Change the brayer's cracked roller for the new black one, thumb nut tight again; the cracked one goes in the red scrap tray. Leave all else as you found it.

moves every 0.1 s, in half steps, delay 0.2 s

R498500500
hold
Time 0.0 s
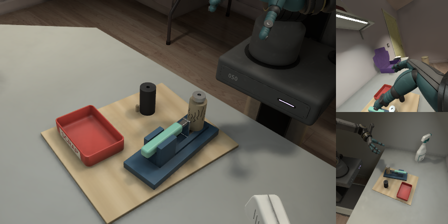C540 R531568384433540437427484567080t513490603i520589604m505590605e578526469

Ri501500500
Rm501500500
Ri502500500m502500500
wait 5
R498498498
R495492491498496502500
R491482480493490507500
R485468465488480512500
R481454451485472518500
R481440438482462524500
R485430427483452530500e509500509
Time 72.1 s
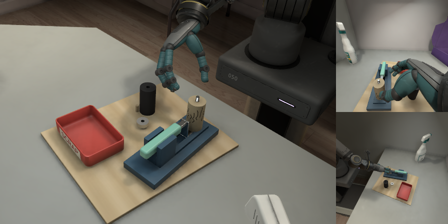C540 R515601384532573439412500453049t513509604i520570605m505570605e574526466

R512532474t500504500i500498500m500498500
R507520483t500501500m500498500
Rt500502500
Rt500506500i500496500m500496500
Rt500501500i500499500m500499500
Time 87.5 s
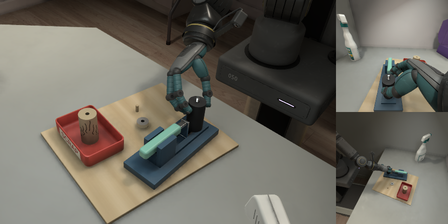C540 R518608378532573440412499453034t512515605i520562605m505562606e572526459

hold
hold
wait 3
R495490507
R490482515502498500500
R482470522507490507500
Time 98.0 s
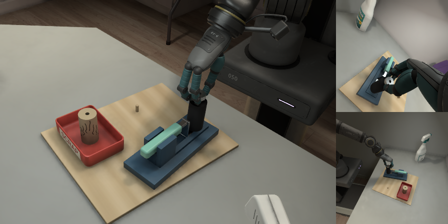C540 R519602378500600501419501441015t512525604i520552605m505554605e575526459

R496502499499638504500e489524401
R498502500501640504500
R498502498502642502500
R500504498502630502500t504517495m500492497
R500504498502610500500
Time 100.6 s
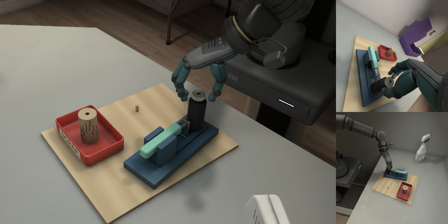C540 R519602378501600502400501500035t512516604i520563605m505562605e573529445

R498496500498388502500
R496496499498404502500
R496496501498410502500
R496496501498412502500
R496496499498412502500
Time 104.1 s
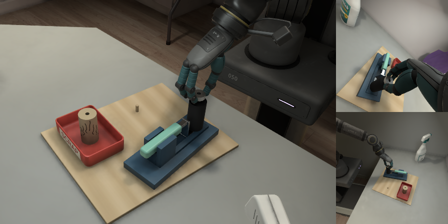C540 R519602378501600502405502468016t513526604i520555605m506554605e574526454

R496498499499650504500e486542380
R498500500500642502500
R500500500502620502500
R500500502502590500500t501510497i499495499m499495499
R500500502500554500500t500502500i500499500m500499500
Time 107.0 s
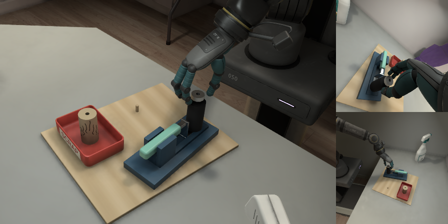C540 R519602378501600502412502453034t512516605i521562605m506563605e574526457

R494498501498412502500
R496498499498412502500
R496498497498406500500
R499496496498388500500
R499496496498370500500
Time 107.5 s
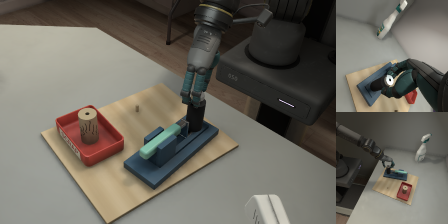C540 R518602378499600502457501409034t512516605i521562605m506563605e573526459

R499496496496356499500
R498498498496350499500
R498498498496350499500
R498500500498356498500t500506500i499496500m500496500
R500500502498378498500t500507500i499495500m500490500
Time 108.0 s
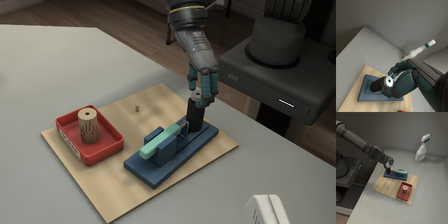C540 R518602378498600501542501409034t512516605i521562605m506563605e565530445

R499500504500406498500i500495500m500495500
R500500502500444498500t500505500i500495500m500495500
R500500502500480498500t500504500i500495500m500497500
R500500502500518498500t500503499i500499499m500498499
R500500502500554500500t501510497i499497499m499495498e529472523
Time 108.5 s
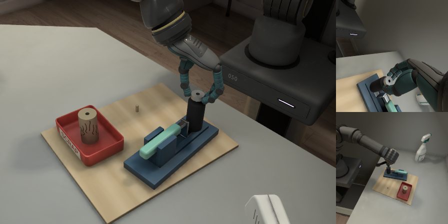C540 R518602378499600499595500468020t513523605i520556605m506555605e553541431

R500500500500592500500t502516495i499494498m499493497
R500498500500622500500t502516495i499493498m499492497
R500498500500640500500t501516495i499492498m500490497
R500498502500646500500
R500498502500646500500
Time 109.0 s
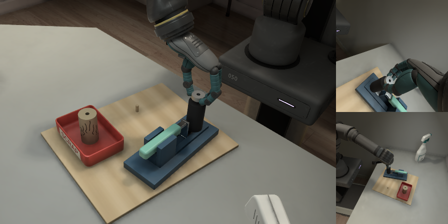C540 R518602378499600499568500426016t513526604i520555605m505555605e561532441

R499500504500640500500
R498500502498624502500
R498500500498608502500
R498498498498594502500
R499498496498588502500
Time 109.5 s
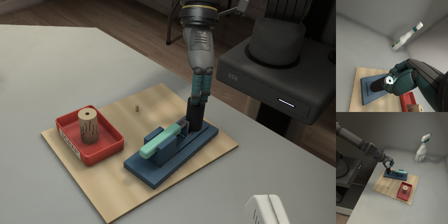C540 R518602378499600502486502401016t513525604i520554605m505554606e571526455

R499498496498586502500
R499498496498588502500
R496498497500596502500
R496498499500614502500
R494498499500632502500
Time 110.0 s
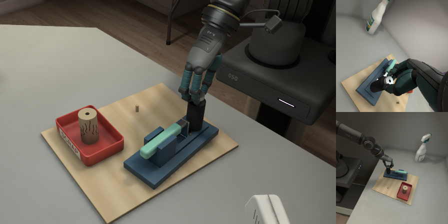C540 R519602378500600502426501433016t513525604i520554605m505554606e574526458

R494498499497644504500
R496498497499650504500
R496498499499652504500
R498500500500642502500
R500500500500620502500
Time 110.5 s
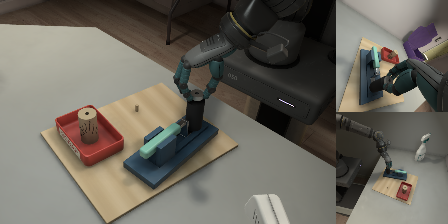C540 R518602378501600501402501519016t513525604i520553605m505554606e572530441

R500500500500590500500t500510497i499496499m500494497
R500500500500554500500t500502500i500499500m500499500
Rt500499500i500501500m500501500
Rt500499500i500502500m500501500
Rt500499500i500502500m500502500
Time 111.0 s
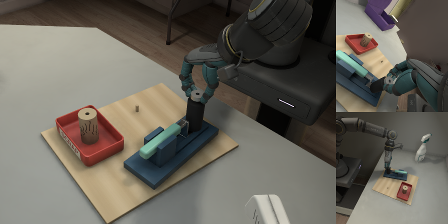C540 R518602378501600501435500576017t512524604i520554605m506555606e569537429

Rt500498500i500503500m500503500
Rt501493500i500507500m500508500
Ri500506500m500506499
hold
Rt500498500
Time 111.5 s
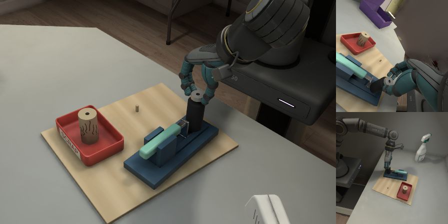C540 R518602378501600501438500578029t513519605i520560605m506561606e569537428

hold
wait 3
R498500502500476500500
R498500502500450500500
R500498502500412500500
R500498502500384500500
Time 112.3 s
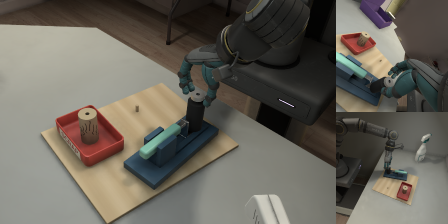C540 R518602378501600501433500575034t513516605i520562605m506563605e570536430

R500498502500364500500
R502500500500354500500
R502500500500352500500
R502500500500354500500
R500498502500370502500
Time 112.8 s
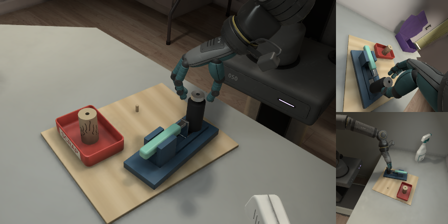C540 R518602378501600501401501511034t513516605i520562605m506563605e573528445

R498498502498388502500
R496498501498404502500
R496498499498410502500
R496496499500412502500
R496496499500412502500
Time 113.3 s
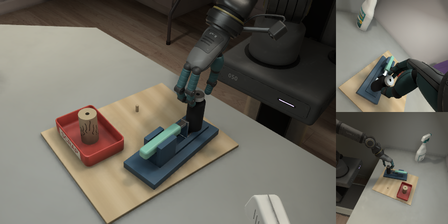C540 R519602378500600502428501430034t513516605i520562605m506563605e574526459

R496498497498406500500
R498498498498388500500
R499496496496368499500
R499496496496356499500e444532406
R498496498496350499500
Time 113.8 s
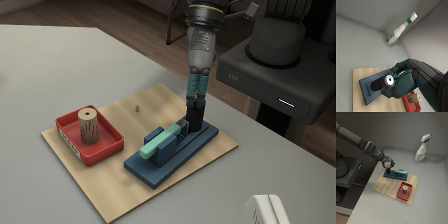C540 R518602379499600502492502400034t513516605i520562605m506563605e570527453

R500498498496350499500
R500500502498356498500t500505500i500497500m500496500
R500502502498378498500t500506500i500491500m500491500
R500502502501408496500t500506500i500493500m500490500
R500500502500444498500t500505500i500495500m500495500
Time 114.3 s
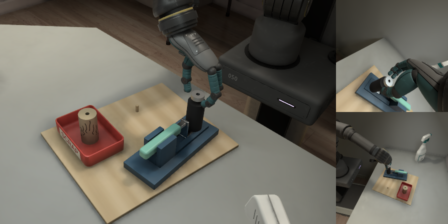C540 R518602378498600499575501434033t513517605i520562605m506562605e559535437

R500500502500480498500t500505500i500497500m500497500
R500500502500518500500t500501500i500499500m500499500
R500498502500554500500t500506498i499497499m500496499
R500498500500592500500t501512496i499495498m499494497
R500498502500622500500t502515495i499493498m499492497
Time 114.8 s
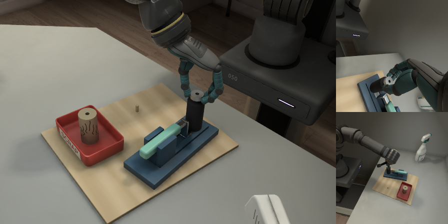C540 R518602378500600499594500466019t513522605i520555605m506554605e553540431

R500498502500640500500
R500498502500646500500t502516495i499491498m500491497
R500498502500646500500
R500500502500640500500
R498500502498624502500i498491497
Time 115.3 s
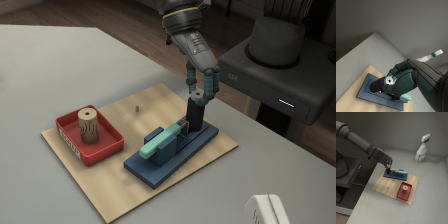C540 R518602378499600501532501405016t513525604i520554605m505553605e567528449

R498500500498606502500
R498498498498594502500
R498498498498588502500
R498498498498588502500
R498498498498588502500
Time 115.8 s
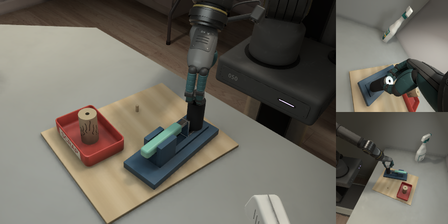C540 R518602379500600502454501411016t513524604i520554605m505552605e574526459

R496498497500596502500
R496498497500614502500
R494498497499632504500
R494498497499644504500
R494498499499650504500e491530389
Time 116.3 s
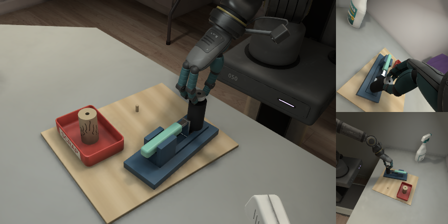C540 R519602378501600502409502459016t513524604i520553605m505552605e574526454

R496498499500650502500
R500498500500642502500
R502500500502620502500
R502500500502590500500t501510497i499495498m500495498
R500500500500552500500t500502500i500499500m500499500
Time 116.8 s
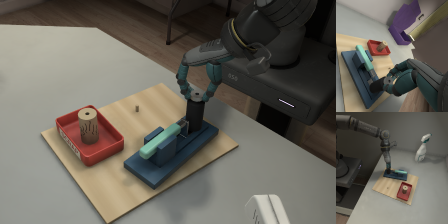C540 R518602378501600501412501548016t513524604i520553605m505552605e572532437

R500500502500524500500t500499500i500501500m500501500
R498498502t500499500i500502500m500502500
Rt500499500i500502500m500502500
Rt500498500i500503500m500502500
Rt500493500i500507500m500508500
